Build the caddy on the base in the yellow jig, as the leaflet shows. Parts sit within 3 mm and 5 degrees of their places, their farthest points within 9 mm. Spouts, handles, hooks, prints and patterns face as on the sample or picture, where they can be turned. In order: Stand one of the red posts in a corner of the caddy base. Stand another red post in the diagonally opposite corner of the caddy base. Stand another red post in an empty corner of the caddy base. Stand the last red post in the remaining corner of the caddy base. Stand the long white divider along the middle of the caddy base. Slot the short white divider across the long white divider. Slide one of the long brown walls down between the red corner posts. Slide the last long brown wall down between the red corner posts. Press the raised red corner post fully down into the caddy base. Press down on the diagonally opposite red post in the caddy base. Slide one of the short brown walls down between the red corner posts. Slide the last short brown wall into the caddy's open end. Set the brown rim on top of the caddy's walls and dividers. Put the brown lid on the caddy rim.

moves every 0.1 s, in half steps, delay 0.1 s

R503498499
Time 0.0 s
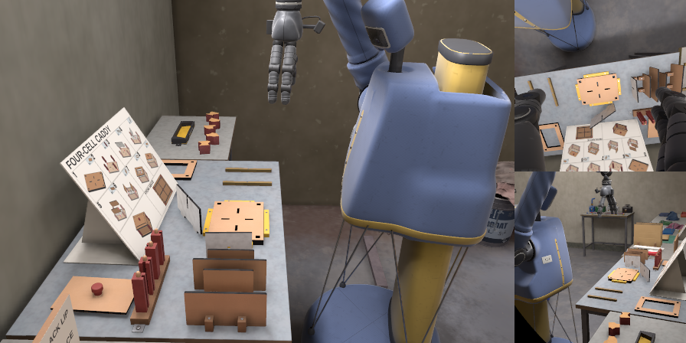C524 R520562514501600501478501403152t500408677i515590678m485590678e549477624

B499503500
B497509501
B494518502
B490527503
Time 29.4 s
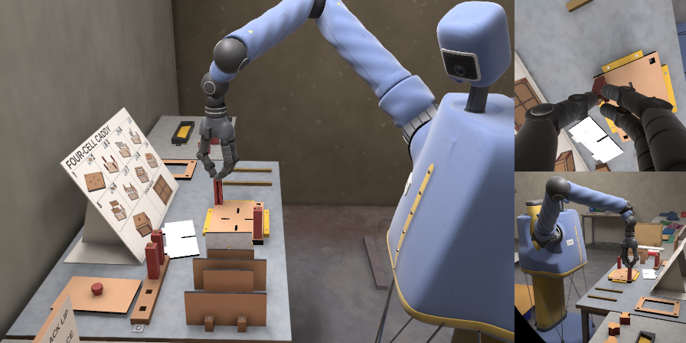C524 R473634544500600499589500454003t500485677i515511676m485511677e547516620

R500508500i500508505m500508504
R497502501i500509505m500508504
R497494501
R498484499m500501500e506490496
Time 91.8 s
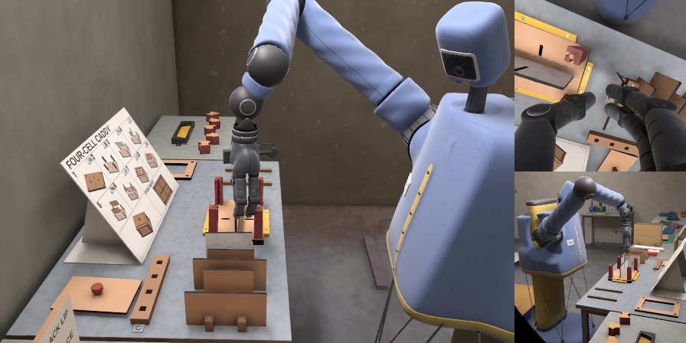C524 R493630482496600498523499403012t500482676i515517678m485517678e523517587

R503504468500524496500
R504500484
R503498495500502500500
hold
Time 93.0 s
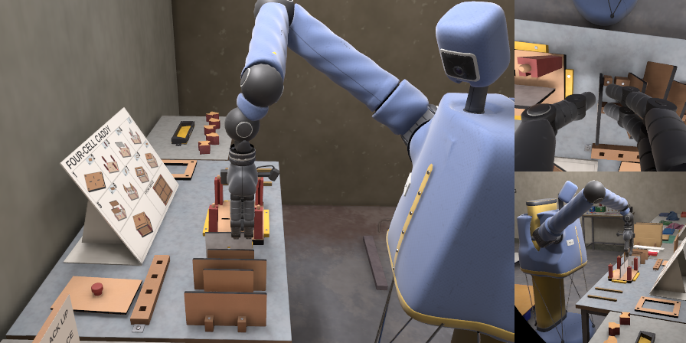C524 R494640475500600500503500400012t500482676i515517678m485517678e515523579

R502510496m500494500e497504501
R501502498t500504500i500495500m500494500
Rt500504500i500495500m500494500
Rt500499500i500495500m500500499
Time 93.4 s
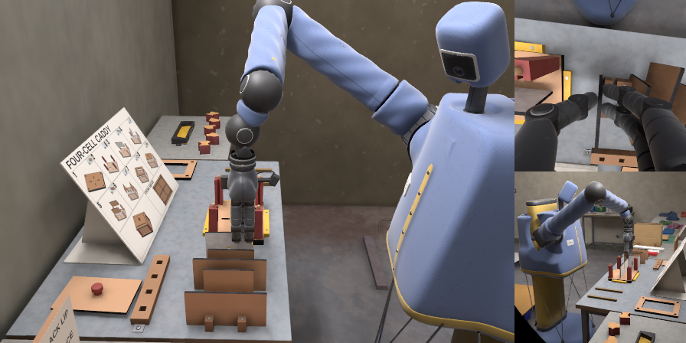C524 R494642475500600500503500400004t500485676i515512678m485512679e514524578

Rt500509496i500494497m500492496
R501500498t500519490i500487493m500485492
Rt500527486i500482491m500479490
R503496499i500482491
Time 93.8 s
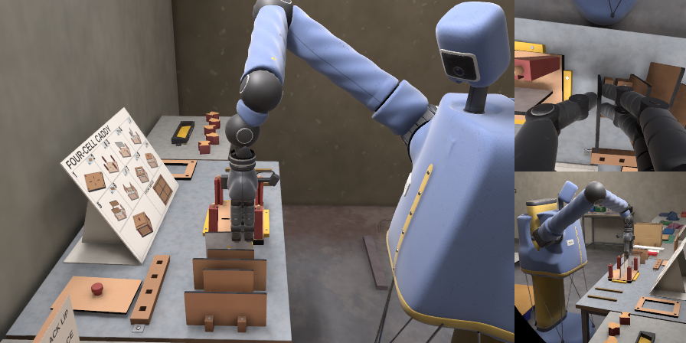C524 R494643475500600500503500400001t500486676i515510678m485510678e514524578

R503482499t500524487
R501464498
R503436499
R503412504e538456514
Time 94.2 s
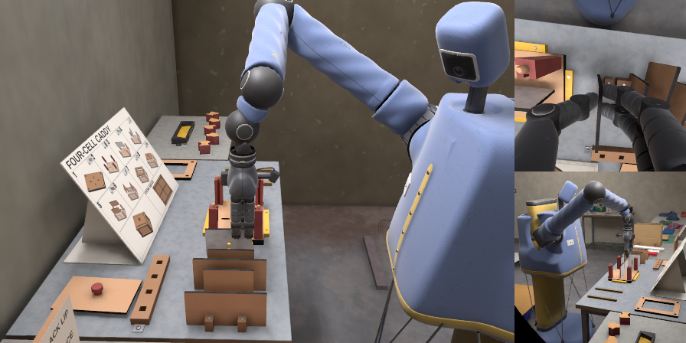C524 R494639475500600500503500400000t500488675i515510677m485510678e515523579

R504400515500502500500e548450524
R503404529e551456537
R504416549498502499500e552468553
R504430567498502499500e558472567
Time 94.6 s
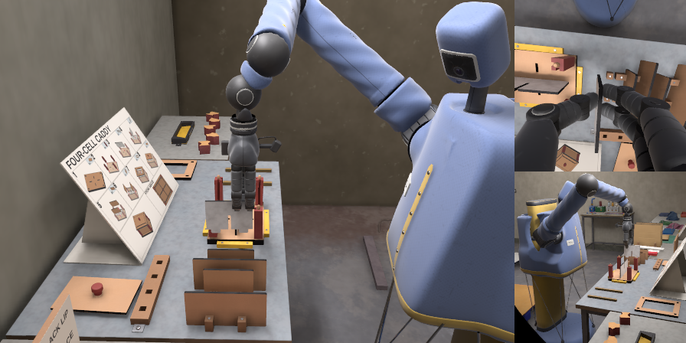C524 R495620479500600500503500400000t500488675i515510677m485510678e525513584

R507452584498504499500e576464572
R507474593e574474575
R509490598499504502500e564494582
R507502598499504502500e569492577
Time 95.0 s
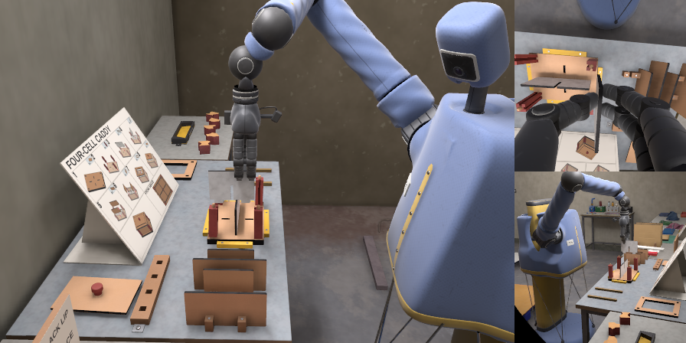C524 R495609496500600498500498400000t500488675i515510677m485510678e540506599

R507514593498504499500e565498571
R509520585e548516569
R507526557500502500500e520526553
R502526528e502520528
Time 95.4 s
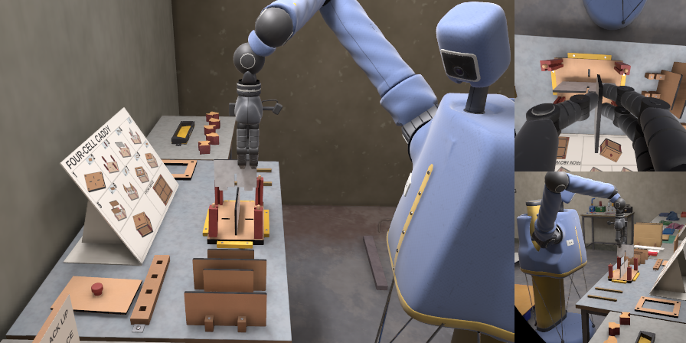C524 R497612517500600496498496400000t500488675i515510677m485510678e553507615

R502516505e497510510
R501506498
hold
hold
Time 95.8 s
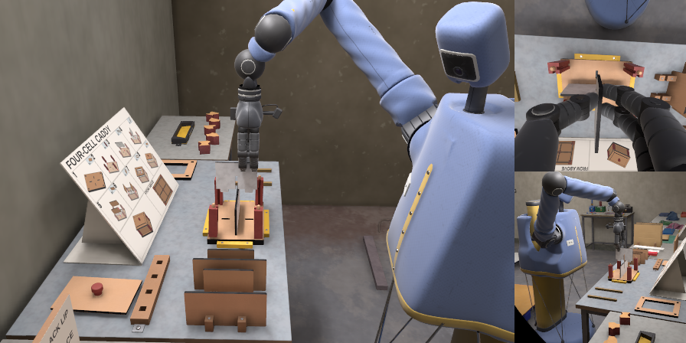C524 R497616521500600496497496400000t500488675i515510677m485510678e553509618

R504510500499498502500
R506520501497496501500
R504522500
R503518499499498502500
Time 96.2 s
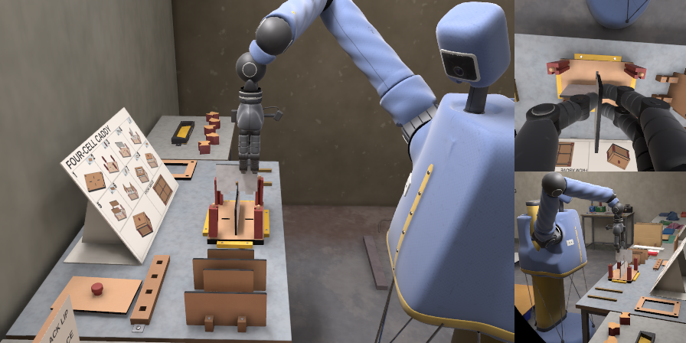C524 R497619521499600495499495400000t500488675i515510677m485510678e553511620

R502518496
R504516497
hold
R501500498
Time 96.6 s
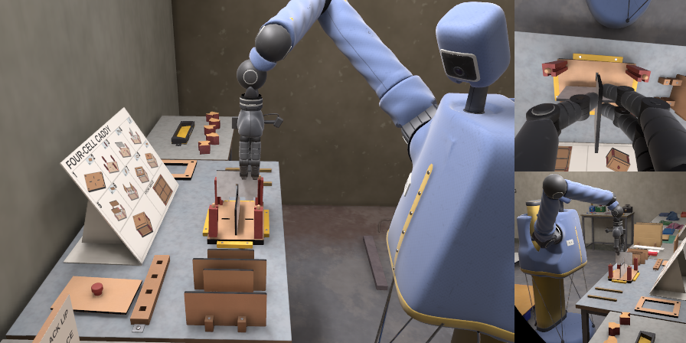C524 R497623521499600495500495400000t500488675i515510677m485510678e551514621

hold
hold
R501510498
R501522498e491510504
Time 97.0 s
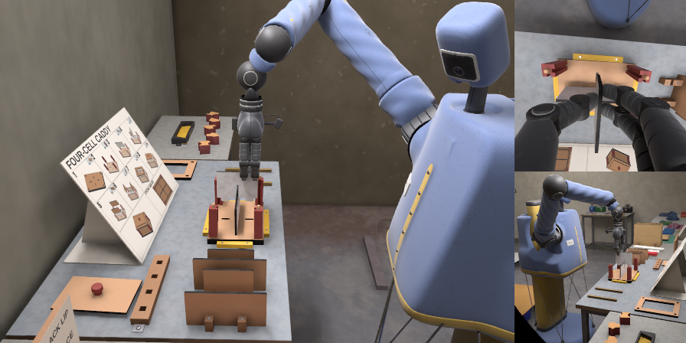C524 R497623521499600494500494400000t500488675i515510677m485510678e551514621

R501532498e487516504
R502536496e484520505
R502540496e481524506
R502540496e481524506
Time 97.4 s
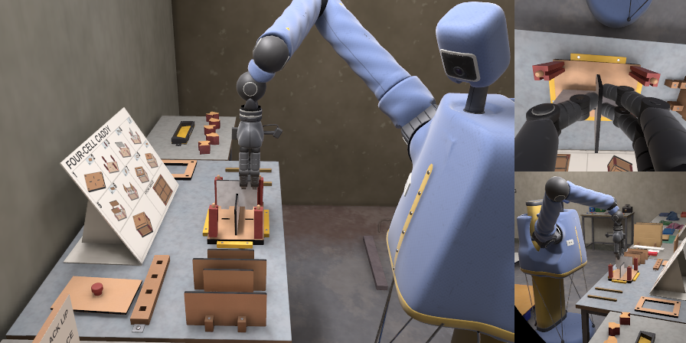C524 R497631521499600494500494400000t500488675i515510677m485510678e548516621

R501532498e485522508
R503524499498502499500e489518508
R501518498
R501516498500500500500
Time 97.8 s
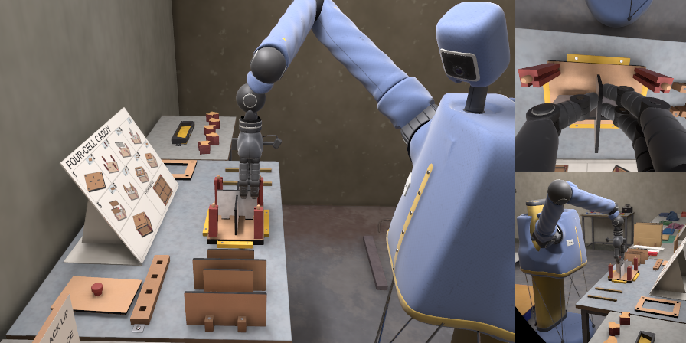C524 R497638521499600494499494400000t500488675i515510677m485510678e544520621

R501514498
R502512496t500523488i500481490
hold
R503502499
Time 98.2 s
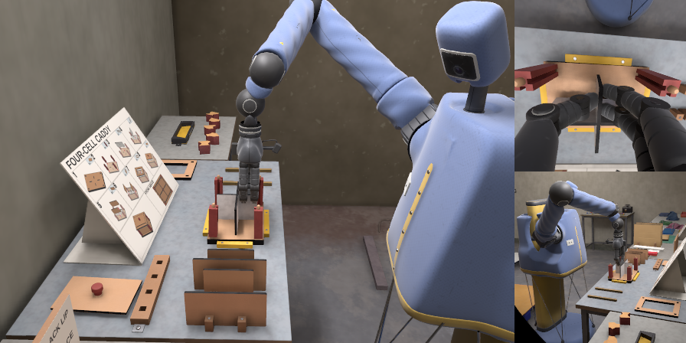C524 R497641521499600494499494400000t500488675i515510677m485510678e542522621

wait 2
Rt500518492i500486494m500485494
R504500497t500506497i500495498m500495498
Rt500499500i500501500m500501500
R501500498t500498500i500502500m500502500
Rt500497500i500503500m500503500
Rt500496500i500504500m500504500
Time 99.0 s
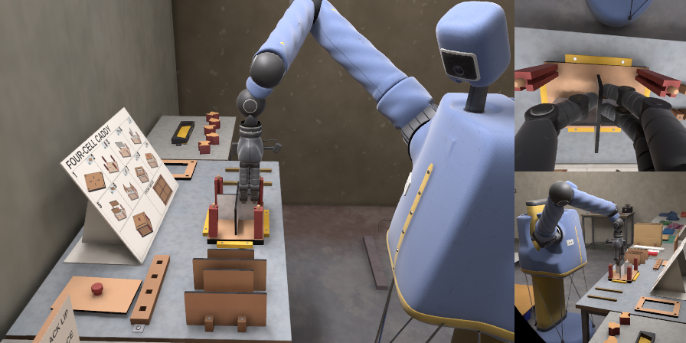C524 R497641521499600494499494400003t500486676i515512678m485511678e542522622

Rt500493500i500508500m500508500
R504496497
R504494497t500497501
R501486498t500499501
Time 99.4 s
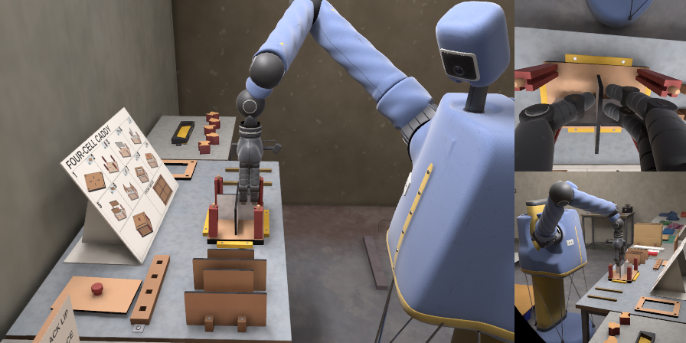C524 R497641521499600494499494400016t500480676i515518677m485518678e542522622

R501474498t500499501m500499500
R502452487t500501500m500499500
R503428472t500506498i500495499m500495499e519462480
R502432447502500501500t500503500i500497500m500498500e504456457
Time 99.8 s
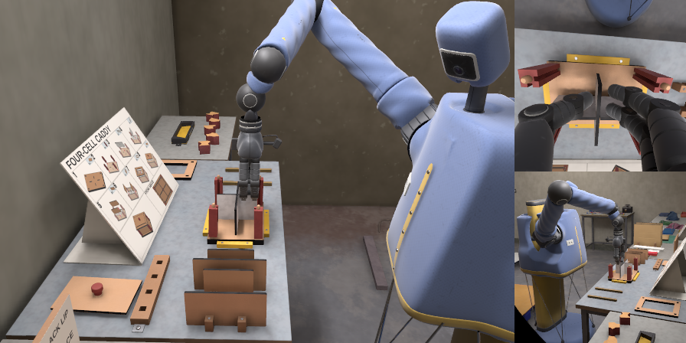C524 R497636520499600494499494400018t500478677i515520678m485519678e544520621

R503454419503500499500t500506498i500496499m500495499e477464435
R500484402503500499500t500512496i500492498m500491497e455478421
R499502396503500499500t500502500i500499500m500498500e447488415
R502510398503500499500t500505499i500496499m500496499e445494414
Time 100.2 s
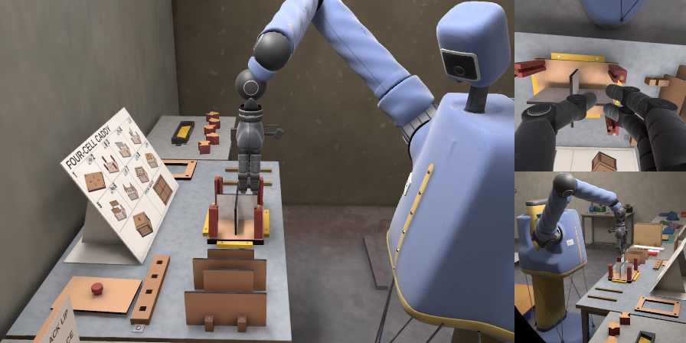C524 R497626505499600495499495400006t500486675i515515677m485514677e541511608

R504510399t500492503i500504502m500506502e448498416
R504510399502500501500t500494502e451500415
R502512398e454502409
R502512398e458504409
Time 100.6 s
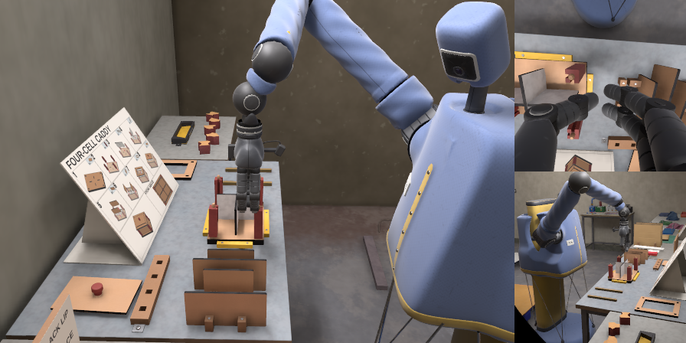C524 R497629484499600498499498400008t500484676i515515677m485515677e530509587

R502510398500500500500e461506409
R502510398503500499500e465508406
R502510403e469510406
R503510419e477508426
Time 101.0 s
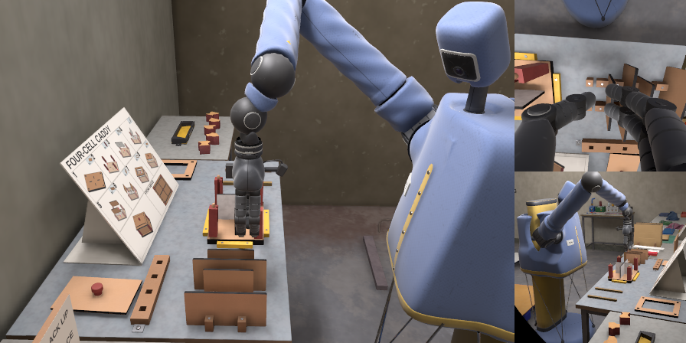C524 R498632462500600500499500400012t500482676i515517678m485517678e522509566

R503506441
R503502468
hold
R501498498
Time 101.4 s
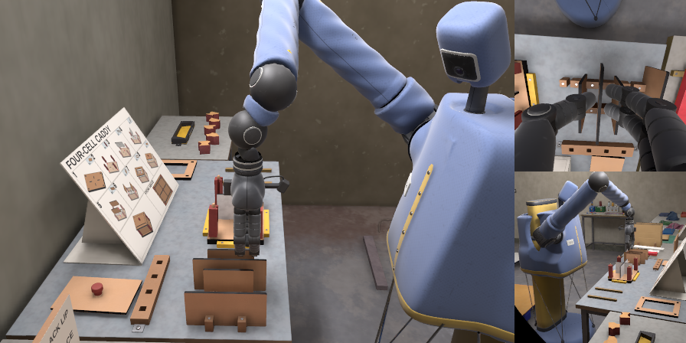C524 R498633449500600500499500400012t500482676i515517678m485517678e518510553

hold
hold
R501506498
R502516501
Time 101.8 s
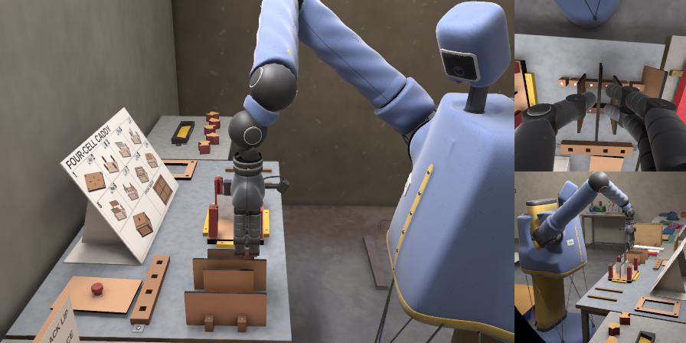C524 R498633449500600500499500400012t500482676i515517678m485517678e518510553

R502526501
R500532500
R501530498
R501526498502500501500i500499500
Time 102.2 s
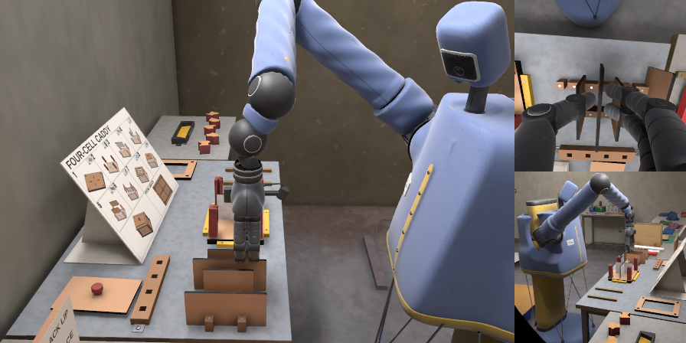C524 R498639450500600500499500400012t500482676i515517678m485517678e516514553

R503518499t500505500i500495500m500495500
R504512497
R501506498i500495500
Rt500505500i500495500m500495500
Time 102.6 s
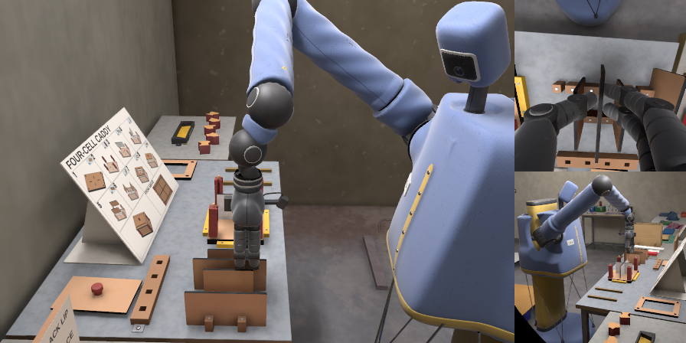C524 R498643450500600500499500400006t500485676i515513678m485514678e514516552

Rt500499500i500499500m500495500
Rt500501500i500499500m500499500
Rt500511495i500491496m500493496
Rt500522489i500484492m500486493
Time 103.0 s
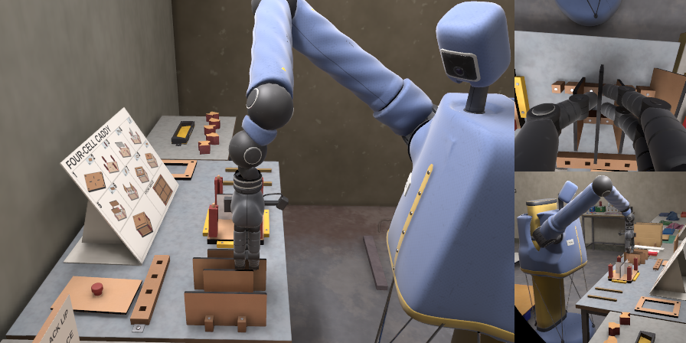C524 R498644450500600500499500400003t500485677i515512679m485511679e513516552

Rt500527486i500480490m500481491
R503488499t500525486m500481491e507492504
R503470499i500480491e515482505
R503442499t500524487e524470510
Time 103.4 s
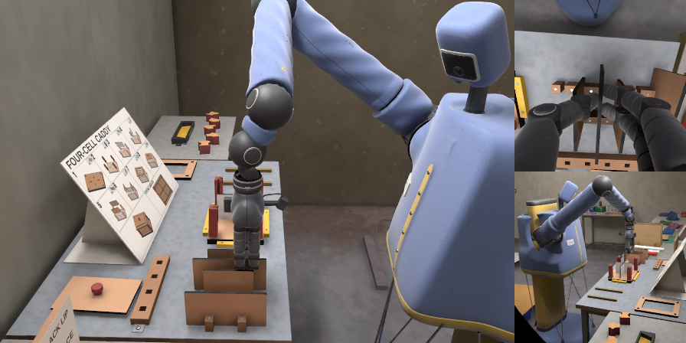C524 R498643450500600500499500400000t500489676i515511678m485511678e514516552

R501414498e534460513
R502398505500496500500e544450520
R504398518500488500500e550448530
R506412541500474500500e552454549
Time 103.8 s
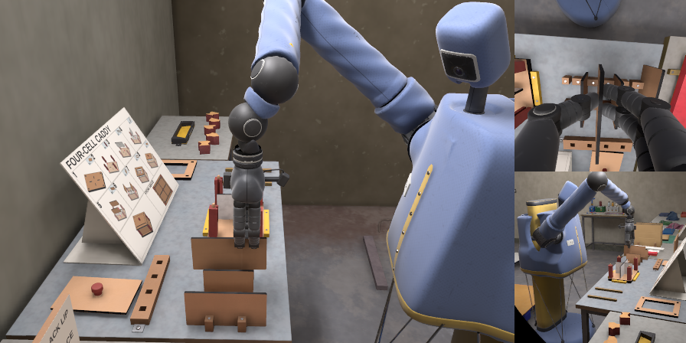C524 R498627451500600500500500400000t500489676i515510678m485511678e522507555

R508434569500460500500e552464571
R509458589498450499500e551474586
R510476599498444499500e548484591
R511486602501442498500e546492591
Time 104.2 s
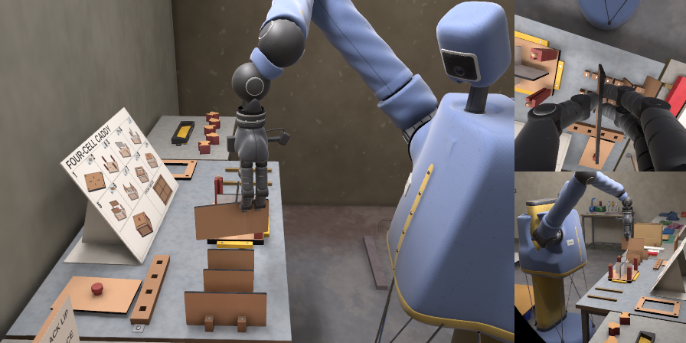C524 R499612464500600498527498404000t500489676i515510678m485511678e533498570

R509488601500442500500e551494586
R509490601500442500500e554494583
R511488602501442498500e554494579
R510488599501442498500e555496573
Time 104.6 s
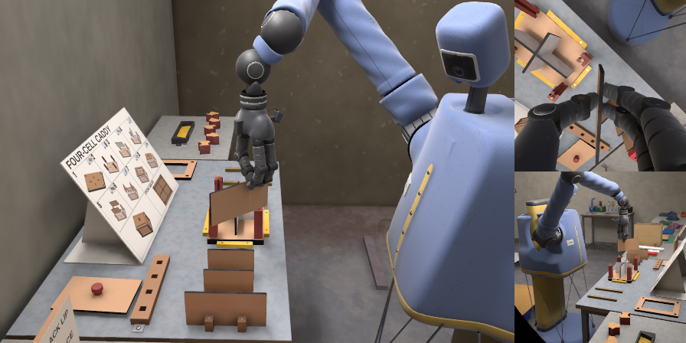C524 R501610487501600497565497424000t500489676i515510678m485511678e545497589

R509488601501442498500e559498570
R509490601501442498500e559500566
R509488601501442498500e560500559
R509496598503442499500e555502555
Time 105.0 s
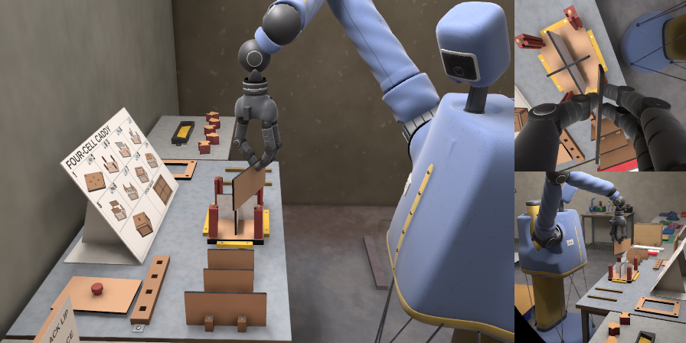C524 R503608509504600497590495458000t500489676i515510678m485511678e557496605

R509506597503444499500e549504549
R508518573503458499500
R505526538503476499500
R501524512503490499500
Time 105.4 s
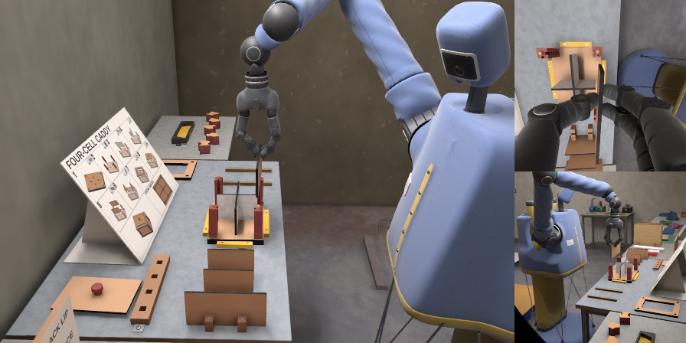C524 R504609529506600499600494495000t500489676i515510678m485511678e568498616

R500512500
R503500499
hold
hold
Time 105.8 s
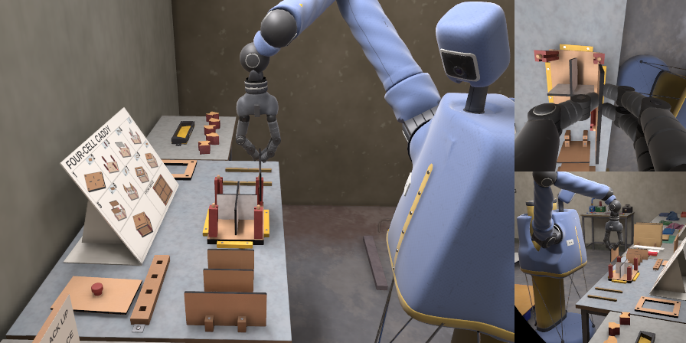C524 R504613531506600500600494499000t500489676i515510678m485511678e567499617

hold
hold
R499504497499500502500
R499510497499502502500
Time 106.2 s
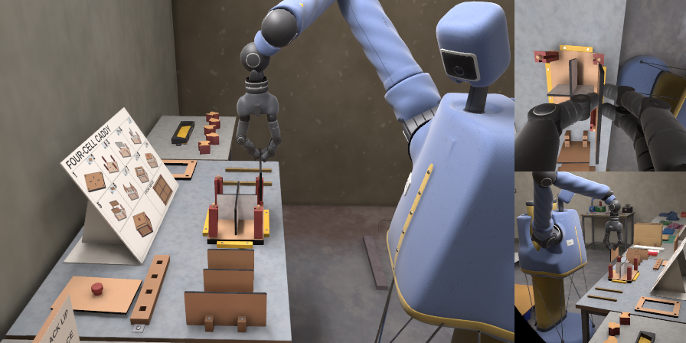C524 R504613531506600500600494499000t500489676i515510678m485511678e567499617

R500514500499502502500
R501516498499502502500
R501516498499502502500
R501514498
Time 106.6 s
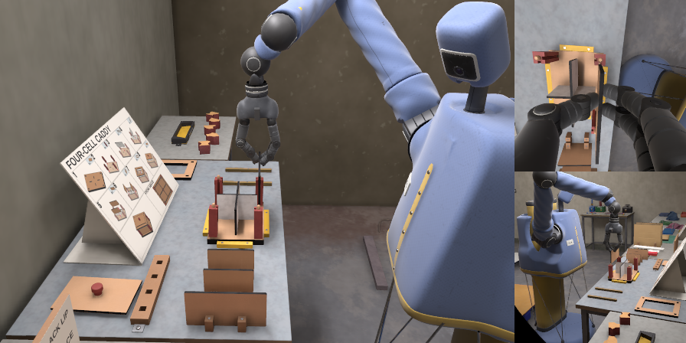C524 R504616531505600499600495498000t500489676i515510678m485511678e565501619

R501512498e496506504
R502512496e496506503
R502506496e497506505
Re499504506
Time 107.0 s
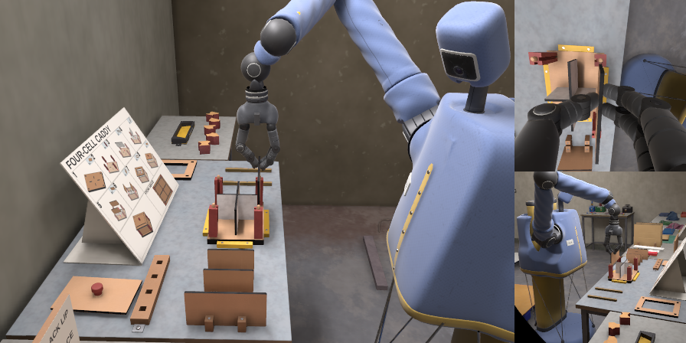C524 R504620531505600499600495497000t500489676i515510678m485511678e564502619

Rm500480490
hold
R501500498
R501510498
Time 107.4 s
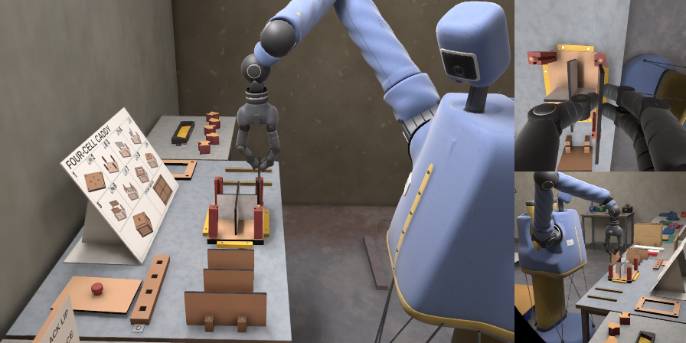C524 R504620531505600499600495498000t500489676i515510678m485511677e564502619

R504524497
R504540497
R501550498
R501552498499498502500e475524505
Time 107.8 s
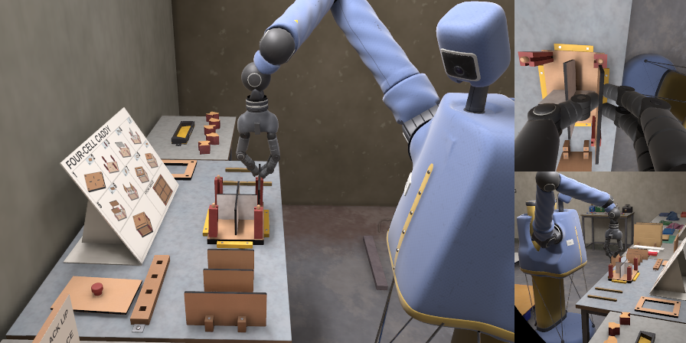C524 R504627531505600499600495498000t500489676i515510678m485511677e561504620

R501548498
R504536497
R501524498t500518491i500485493m500485493
R501516498t500506497i500495498m500495498
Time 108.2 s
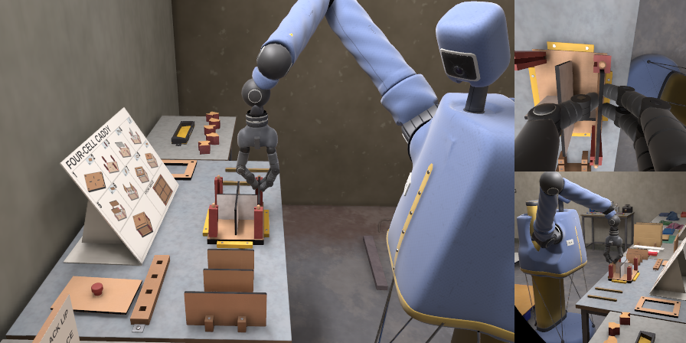C524 R504637531504600499600496499000t500489676i515511678m485511677e555509620

R501514498t500499500i500501500m500501500
R502506496502500501500t500498500i500502500m500502500
R502498496t500497500i500503500m500503500
Rt500496500i500504500m500504500
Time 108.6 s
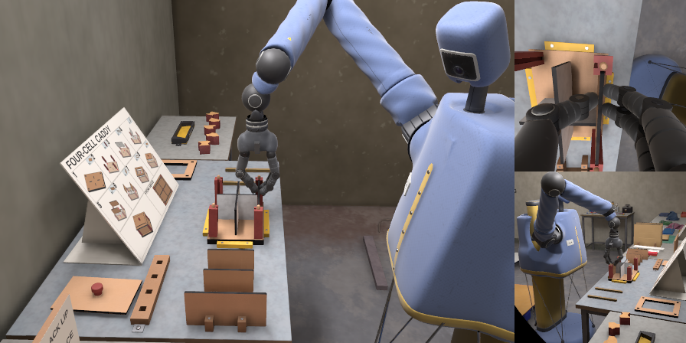C524 R504639531504600499600496498004t500486676i515513678m485513678e553510620

Rt500492500i500507500m500507500
Rt500494500
hold
R501494498
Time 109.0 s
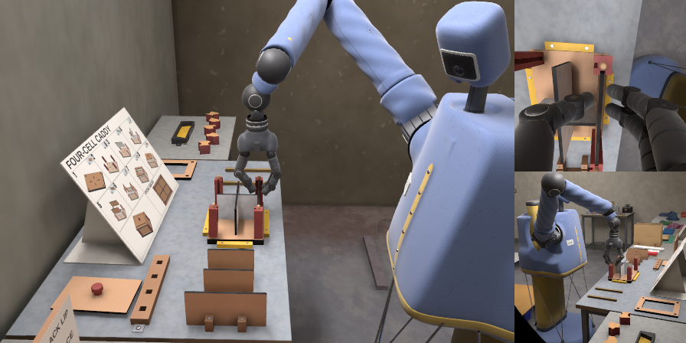C524 R504639531504600499600496498017t500479676i515519678m485519678e553510620

R501480498
R501460494t500503500i500497500m500497500e521484499
R498436477500492500500t500504499i500496499m500497499e522470484
R491424455500482500500t500502500i500497500m500497500e514460464
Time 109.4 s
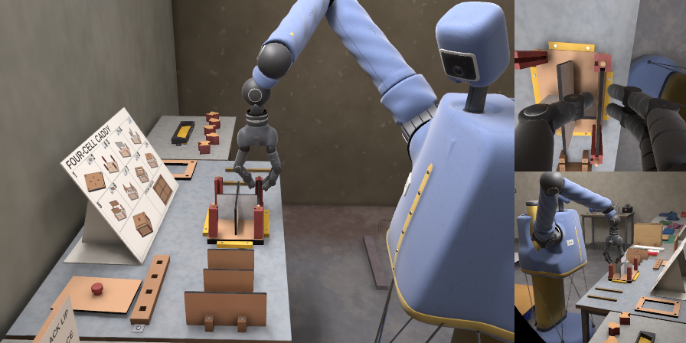C524 R503634531504600499600496499016t500480676i515519678m485519678e556508620

R483444427502470501500t500505499i500495499m500496499e485462441
R478474406502462501500t500511496i500491497m500491497e460472424
R476496396500458500500t500501500i500499500m500499500e447484415
R475504393499458502500t500496502i500503501m500502501e444490416
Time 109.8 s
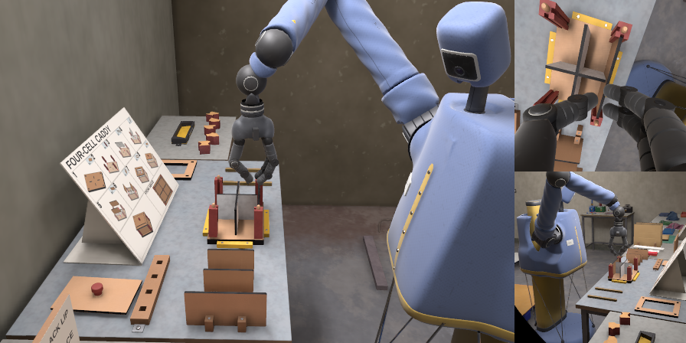C524 R500624515503600501597496522002t500488674i515512676m485513676e553500606

R477508394499458502500e445494414
R479508395499456502500e450494412
R477508394498456504500e455498412
R477508394496458503500e457500411
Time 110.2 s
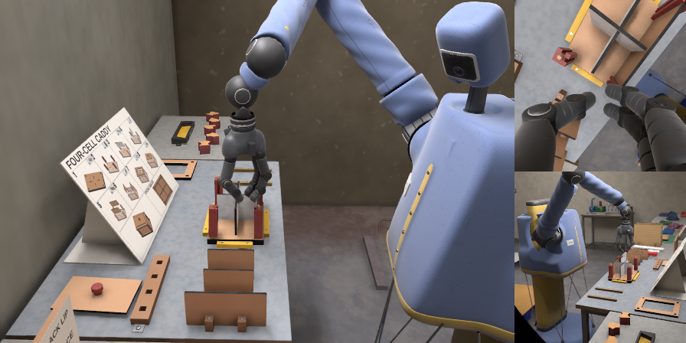C524 R494626492503600502585497552012t500482677i515516678m485516678e542497586

R477508394497458501500e462502411
R476508396499456502500e465504409
R476508396498456504500e470506409
R477508394496458503500e474506406
